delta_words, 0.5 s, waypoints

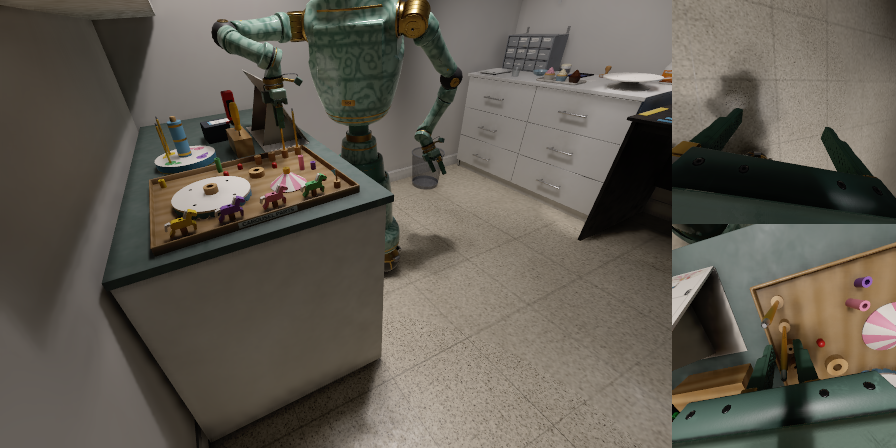R -220 300 1120, 0 100 1, 43 1 -90, 26. L 494 695 1495, 41 89 -22, 15 -31 -94, 110. Base. Camera 1233, -4 55 83, 100 6 0

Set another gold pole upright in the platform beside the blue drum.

R up 1 close 7 L right 0 B500500500
